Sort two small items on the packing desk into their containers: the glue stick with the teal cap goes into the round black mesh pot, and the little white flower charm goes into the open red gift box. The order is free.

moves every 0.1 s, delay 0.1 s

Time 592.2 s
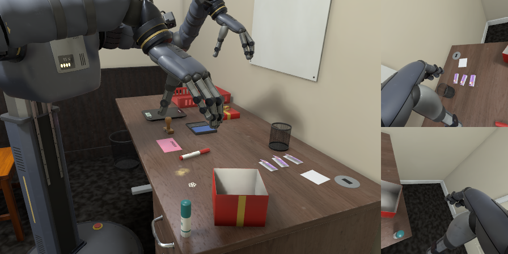C521 R500543378500600500591500460096t515488623i521606624m504606625r487607622l472604602e412505340 L534529495500600500408500540096t515512623i521394624m504394625r487393622l472396602e486524567

hold
Lm500502500
Li498500500m500519499r500511501l500502501
Li496500500m500544485r500542494l502524507
Li495500500m501554462r502563467l506554496
Lm502539457r503549448l507560468
Li498500500m502516471l504536455
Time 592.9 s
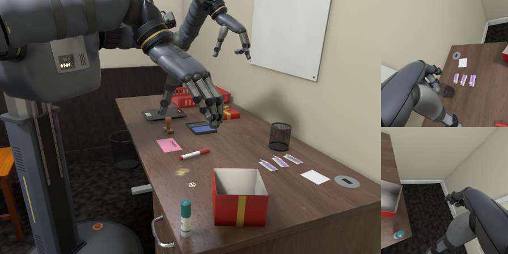C521 R500543378500600500591500460096t515488623i521606624m504606625r487607622l472604602e413505340 L534529495500600500408500540073t515512623i516396624m505453590r489458589l477452596e486524567

Lm501503489l501509466
Lm500501494l500499487
Lt500499500i500501500m500500495r500499495l501499494
R497500497 L497505496500501500500t500491501i500509501
R494500493 L493513489500502500500t500486501i500512501
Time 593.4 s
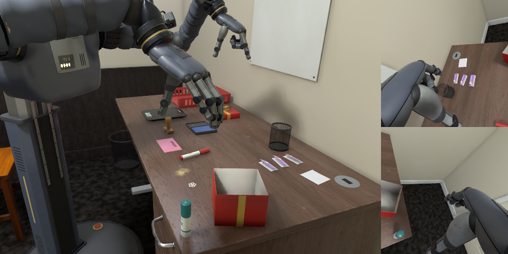C521 R500543378500600500592500460096t515488623i521606624m504606625r487607622l472604602e413505340 L534529495500600500409500540069t515511623i515396624m506456575r490460568l479461561e486524567

R490500489 L488523481500504500500t500486499i500515495
R486500484 L484530474500506500500t500488493i500514489
R483500480 L482535471500508500500t500487485i500513484
R480500478 L481537470500509500500t501490485i501511488
R479499477 L481537469500509500500t501489489i501505494
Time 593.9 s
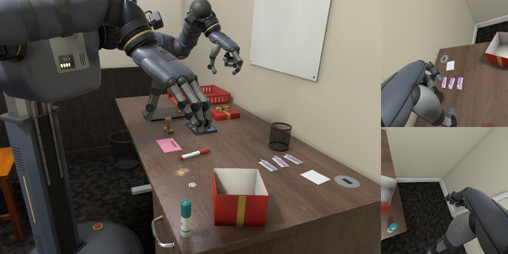C521 R493543370500600500591500460096t515488623i521606624m504606625r487607622l472604602e404506336 L526544482500600500414500550033t516487613i516421611m506456574r490460566l479461559e486531565

R479499476 L480538469500509500500t500496496i500502499
R479500476 L480538470500509500500t500497499i500502500
R479500476 L481537470499509500500t500499499i500502499
R479500477 L481537470499509500500t500494499i501506498m500500498r500500498l500500498
R479500478 L481538470500510500500t500499500i500502500m500500499r499500500l499500500
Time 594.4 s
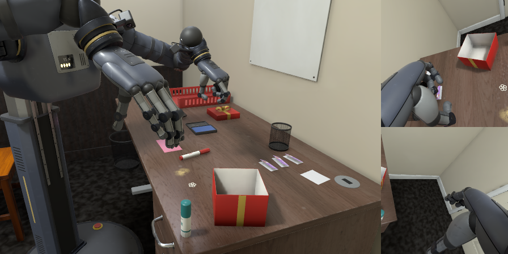C521 R481543356500600500592500460096t515488623i521606624m504606625r487607622l472604602e388508332 L516565465500600500424500565023t516480606i517427607m506456574r490460566l479461559e487542557

R482500480 L483539471500510500500t501496499i501505499m500500498r500499498l500500499
R485500483 L484541473500509500500t500501500i499498501m500500501r500500501l500500501
R489500487 L484543476500509500500
R492500491 L486544478499509500500e493518489
R495500495 L488546481499509500500i500499500m500500501e492517491
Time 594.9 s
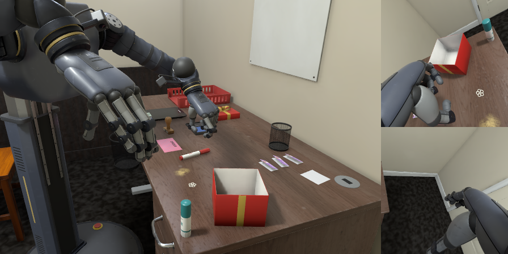C521 R473543347500600500592500460096t515488623i521606624m504606625r487607622l472604602e375509331 L507588449500600501437499577021t516478606i517428608m506456574r490460566l479461559e485555548

L490548484500508499500e491518491
L492548487500507499500e490517492
L494546491499507500500
L496538495499505500500
L498528499
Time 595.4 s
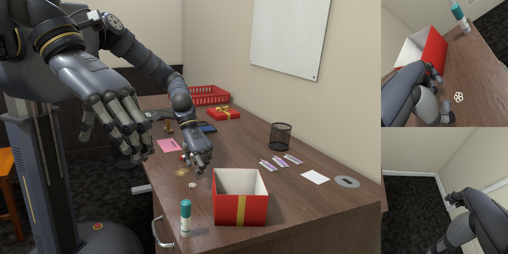C521 R472543346500600500591500460096t515488623i521606624m504606625r487607622l472604602e374509331 L502616442500600500449500586021t516478606i517428607m506456574r490460566l479461559e479565543

L500516500
L500506500500500500500
hold
L500499500
hold
hold
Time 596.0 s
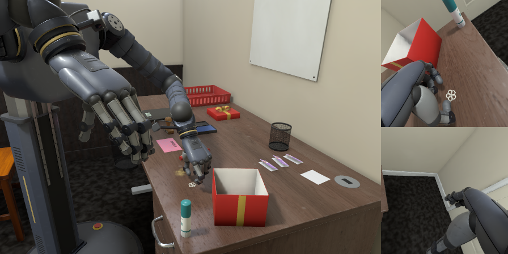C521 R472543346500600500591500460096t515488623i521606624m504606625r487607622l472604602e374509331 L502620442500600500449500586021t516478606i517428607m506456574r490460566l479461559e478566542

L500507501499502499500
L501513502497503498500
L500514502
L500511501
L500508500
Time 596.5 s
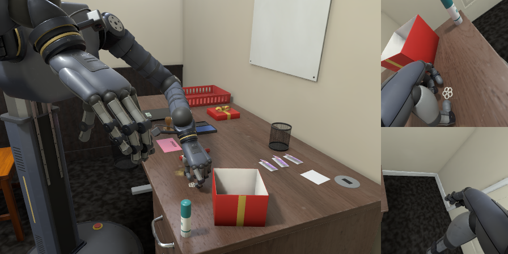C521 R472543346500600500591500460096t515488623i521606624m504606625r487607622l472604602e374509331 L502625442502600497452503588021t516478606i517428607m506456574r490460566l479461559e476567543

L500507500
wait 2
Lt501501501
hold
Lt501497501i500504500
Lt501496501
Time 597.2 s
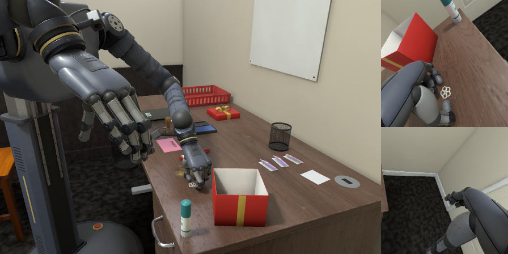C521 R472543346500600500591500460096t515488623i521606624m504606625r487607622l472604602e374509331 L502626442502600497452503588021t516478605i517428607m506456574r490460566l479461559e476568543

Li500504501
L500504500t501496501i500504501
Li501505501
Li501505500
Lt501497500i501505500
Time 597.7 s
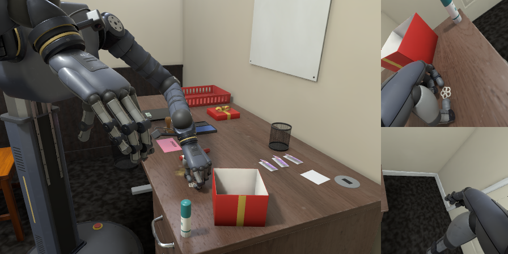C521 R472543346500600500591500460096t515488623i521606624m504606625r487607622l472604602e374509331 L503626442502600497452503588014t517475606i518435608m506456574r490460566l479461559e476568543

Lt501496500i500505500
Lt501496501i500505501
Lt501499501i499500500
Lt500499500i500502499m500500499r500500499l500500499
Lm500500497r500500497l500500498
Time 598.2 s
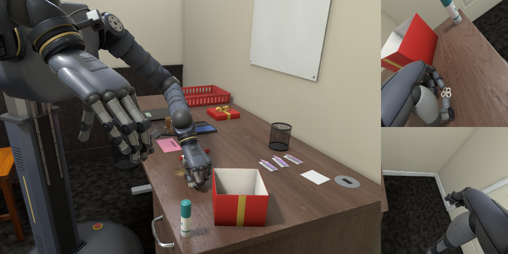C521 R472543346500600500591500460096t515488623i521606624m504606625r487607622l472604602e374509331 L502626442502600497452503588010t517472606i518438608m506456574r490460566l478461559e476568543

Ll501500497
Lm500500497r500500497
hold
Lm500500497r500499498l500499499
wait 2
L500500501
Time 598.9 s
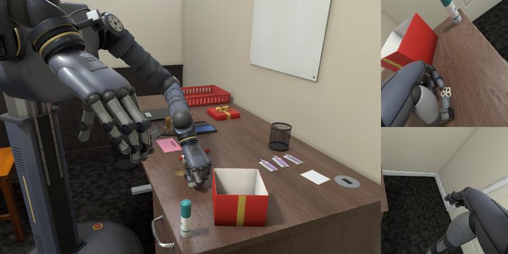C521 R472543346500600500591500460096t515488623i521606624m504606625r487607622l472604602e374509331 L502626442502600497452503588010t517472606i518438608m506456568r490459561l479460556e476568543

L500496501
L500493500l500500499
L500490500t500499499
L500487500
L500482499
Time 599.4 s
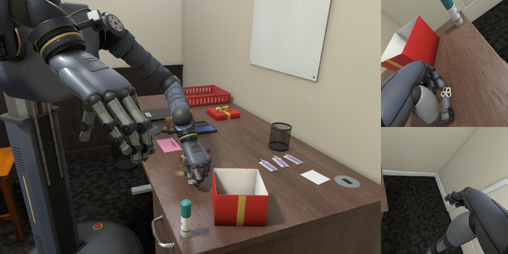C521 R472543346500600500591500460096t515488623i521606624m504606625r487607622l472604602e374509331 L502623442502600498452503588010t517472606i518438608m506456568r490459561l478460555e476567544

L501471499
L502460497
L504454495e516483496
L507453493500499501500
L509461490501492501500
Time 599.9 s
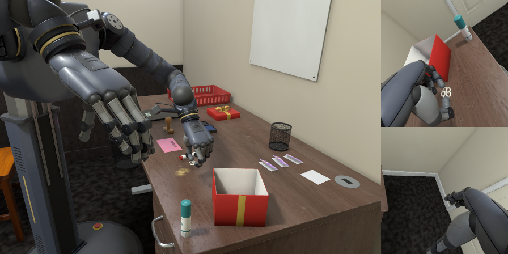C521 R472543346500600500591500460096t515488623i521606624m504606625r487607622l472604602e374509331 L504603440502600497452503587010t517472606i518438608m506456568r490459561l478460555e482562543

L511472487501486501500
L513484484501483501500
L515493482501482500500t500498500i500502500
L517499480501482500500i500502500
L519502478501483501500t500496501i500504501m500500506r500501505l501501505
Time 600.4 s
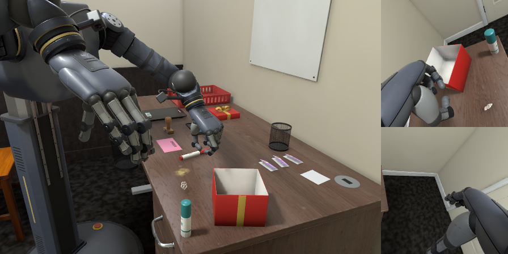C521 R472543346500600500591500460096t515488623i521606624m504606625r487607622l472604602e374509331 L511592432501600499429501570007t517470606i518441607m506456568r490459561l478460555e487561531

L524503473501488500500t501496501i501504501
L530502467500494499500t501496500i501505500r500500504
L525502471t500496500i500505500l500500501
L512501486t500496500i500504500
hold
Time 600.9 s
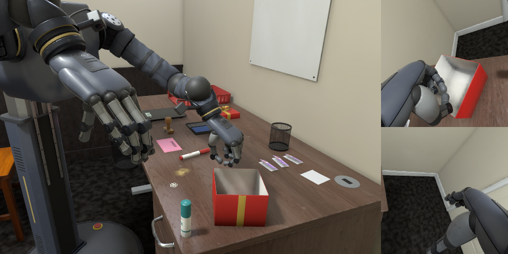C521 R472543346500600500591500460096t515488623i521606624m504606625r487607622l472604602e374509331 L524594418500600500419500559000t518465607i519448608m506457574r490460566l479461560e488560511

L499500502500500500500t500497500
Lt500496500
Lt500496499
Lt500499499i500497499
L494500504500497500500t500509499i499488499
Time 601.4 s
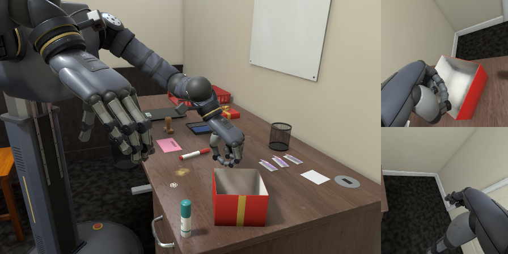C521 R472543346500600500591500460096t515488623i521606624m504606625r487607622l472604602e374509331 L524594418500600500419500559000t517461607i519448609m506457574r490460566l479461560e488560511

L486499510500493500500t499517500i498484499
L478499514500489500500t499514500i498483500
L474499517500485500500t499510501
L472500518500482500500t500504500
L472500518500481500500
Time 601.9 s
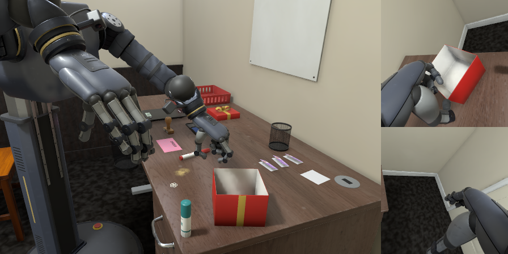C521 R472543346500600500591500460096t515488623i521606624m504606625r487607622l472604602e374509331 L514593425500600500409500541020t516478607i517428608m506456574r490460566l479461560e485564513

L472501518501482500500
L472501518501482500500e490511497
L472505518501482500500e488511497
L472510518501482501500e484514498
L472520517500484501500e481517502
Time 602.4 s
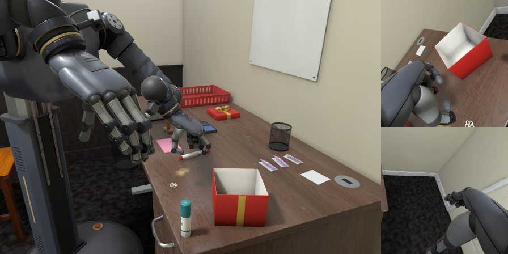C521 R472543346500600500591500460096t515488623i521606624m504606625r487607622l472604602e374509331 L498595434500600500400500507022t517478606i517427608m506456574r490460566l479461560e479571513

L474531516500488500500
L480539513501493500500
L487543509
L493539505
L497528502e494503507
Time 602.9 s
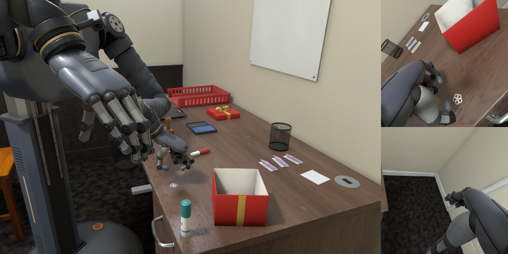C521 R472543346500600500591500460096t515488623i521606624m504606625r487607622l472604602e374509331 L487616441500600500400500492022t517478606i517427608m506456574r490460566l479461560e466581519

L499515501
L501505500
L500501500
hold
hold
L500505500500500499500
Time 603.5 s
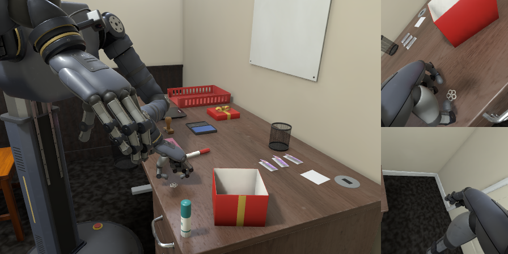C521 R472543346500600500591500460096t515488623i521606624m504606625r487607622l472604602e374509331 L487620442500600500400500492022t517478606i517427608m506456574r490460566l479461560e466581520

L499512500500500497500
L499514501
L499512501
L500510500
L500508500
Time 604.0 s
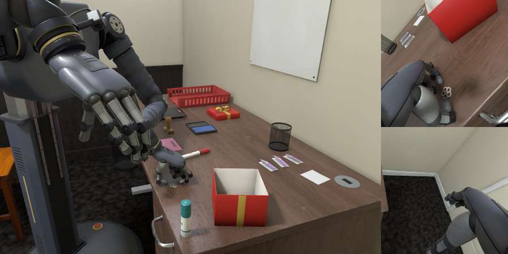C521 R472543346500600500591500460096t515488623i521606624m504606625r487607622l472604602e374509331 L487626442502600500400502492022t517478606i517427608m506456574r490460566l479461560e464582521

L500505500
hold
hold
Lt501496501i500505501
hold
hold
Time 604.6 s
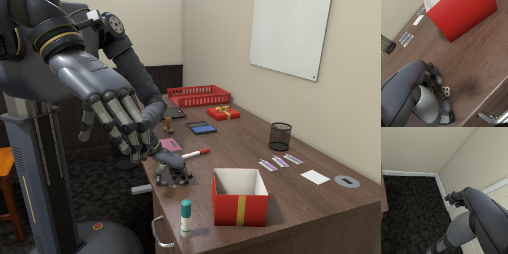C521 R472543346500600500591500460096t515488623i521606624m504606625r487607622l472604602e374509331 L487626441503600500400502492019t516477606i517429607m506456574r490460566l479461560e464582521

Li501505501
hold
Lt501497500i501505500
Li500505500
Lt501497501
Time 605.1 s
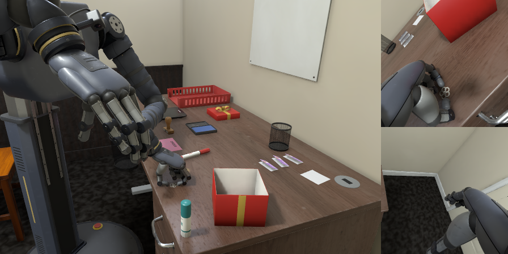C521 R472543346500600500591500460096t515488623i521606624m504606625r487607622l472604602e374509331 L487626441503600500400502492013t517474605i518436607m506456574r490460566l479461560e464582520

Lt501496501i500504501
Lt501500501i500501500
Lt500499500i500502499m500500498r500500498l500500498
Lm500500497r500500497
Lm500500497l500500497
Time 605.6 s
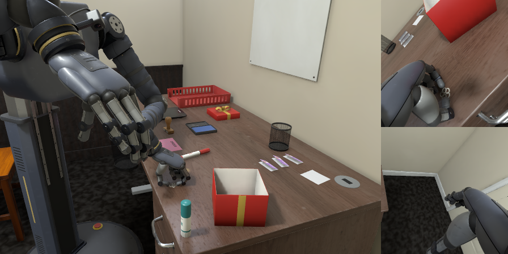C521 R472543346500600500591500460096t515488623i521606624m504606625r487607622l472604602e374509331 L487626441502600500400502492010t517472606i518438607m506456573r490460565l479461559e464582520

Lm500500497r500500497
hold
L501503501m500500498r500499498l500499499
L501500501
L501496501
L501493501t500499500l501500499
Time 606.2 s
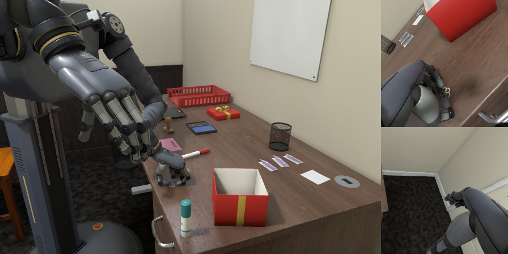C521 R472543346500600500591500460096t515488623i521606624m504606625r487607622l472604602e374509331 L487626441502600500400502492010t517472606i518438607m506456569r490459561l478460556e464582520

L500490500
L500487500
L502481499e508496496
L505471497e512493492
L509463493e513491487
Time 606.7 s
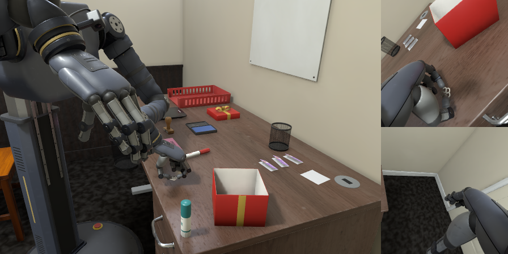C521 R472543346500600500591500460096t515488623i521606624m504606625r487607622l472604602e374509331 L487618441503600500400503492010t517472606i518438607m506456568r491459561l479460555e466581520

L515459488e515489481
L522460484e517486477
L529467479e518484474
L533476476500502500500e517483476
L532485476500508500500e516483485
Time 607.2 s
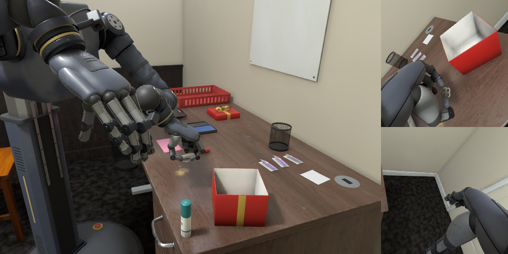C521 R472543346500600500591500460096t515488623i521606624m504606625r487607622l472604602e374509331 L499598433502600500400502492010t517472606i518438607m506456568r491459561l479460555e475575509

L529492478500514500500
L526497481500517500500
L525499483499518500500
L524500483499518500500
L523501483500518501500
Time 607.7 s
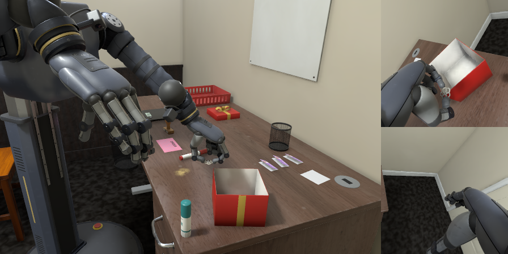C521 R472543346500600500591500460096t515488623i521606624m504606625r487607622l472604602e374509331 L515594422502600500402501520010t517472606i518438607m506456568r491459561l479460555e482567505

L523501483500518501500
L524501484499518500500
L524500484499517500500
L522500484500515500500
L517501487500511500500e507488493
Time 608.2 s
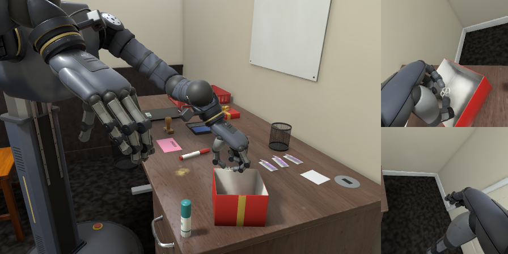C521 R472543346500600500591500460096t515488623i521606624m504606625r487607622l472604602e374509331 L529594411500600501415500553010t517472606i518438607m506456568r491459561l479460555e488559502

L512501491499507500500
hold
L501500500
L500500501500500500500
hold
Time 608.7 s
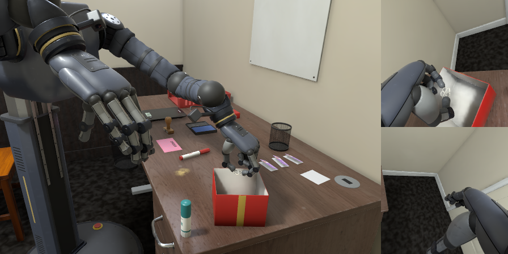C521 R472543346500600500591500460096t515488623i521606624m504606625r487607622l472604602e374509331 L532595409500600500419500558010t517472606i518438607m506456568r491459561l479460555e489556500

hold
L499512500
L499526501
L500540501
L500546500
L499545500
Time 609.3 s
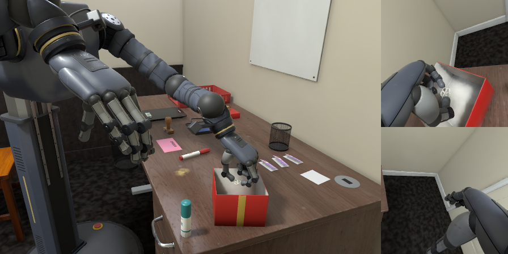C521 R472543346500600500591500460096t515488623i521606624m504606625r487607622l472604602e374509331 L532605409500600500419500558010t517472606i518438607m506456568r491459561l479460555e487560500

L500537500
L500527500
L499519500
L500509501
hold
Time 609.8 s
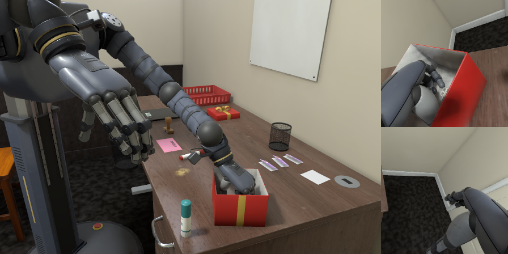C521 R472543346500600500591500460096t515488623i521606624m504606625r487607622l472604602e374509331 L532624409500600500419500558010t517472606i518438607m506456568r491459561l479460555e481565498

L500500500
hold
Lt500499499i500502500
Li500501500
Lt500501500i500499500
Lt500503500i500498499
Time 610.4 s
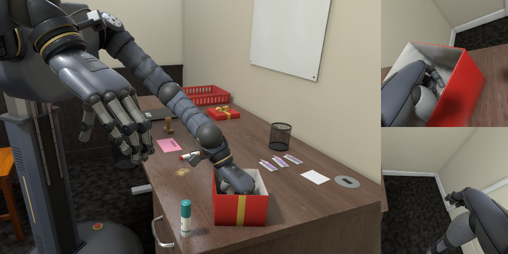C521 R472543346500600500591500460096t515488623i521606624m504606625r487607622l472604602e374509331 L532624409500600500419500558010t517472606i518437608m506456568r491459561l479460555e481565498

Lt500504500i500496499
Li499494500m500500502r500500502l500500502
Lm500500504r500501503l500500503
Lm500500504
L500499500m500500503r499500502l500500502
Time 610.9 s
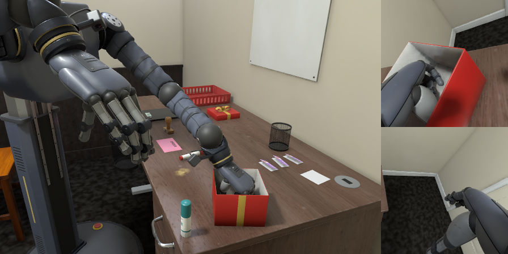C521 R472543346500600500591500460096t515488623i521606624m504606625r487607622l472604602e374509331 L532624409500600500419500558017t517476606i517431607m506456571r491459563l479460557e481565498

L500492500m500500502r499500502
L500482500l500500501e507493505
L500471501
L500462501r500500501l500501501
L500455500
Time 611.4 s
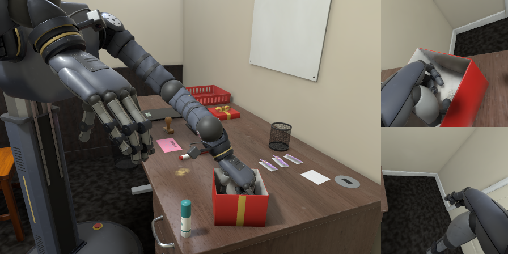C521 R472543346500600500591500460096t515488623i521606624m504606625r487607622l472604602e374509331 L532615409500600500419500558017t517476606i517431608m506456574r490460565l478460559e485562500

L500452499
L494454496
L489460493
L486475491
L486489491e501495493
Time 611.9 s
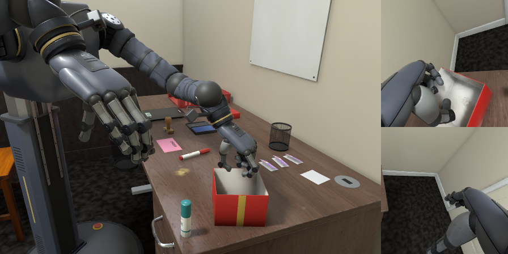C521 R472543346500600500591500460096t515488623i521606624m504606625r487607622l472604602e374509331 L529591407500600500419500558017t517476606i517431608m506456574r490460566l478461560e489556498

L491497495
hold
L500501500
hold
hold
Lt500502504i500496506m499500504
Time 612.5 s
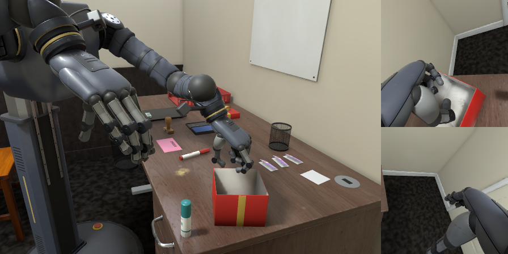C521 R472543346500600500591500460096t515488623i521606624m504606625r487607622l472604602e374509331 L526590405500600500419500558017t517476606i517431608m506456574r490460566l478461560e489556497

Lt501511514i501485515m499498521
Lt502523517i504473516m499478542
Lt501530511i506471508m500445543
Lt500524503i505484502m501448526
Lt497513499i503495500m501465507
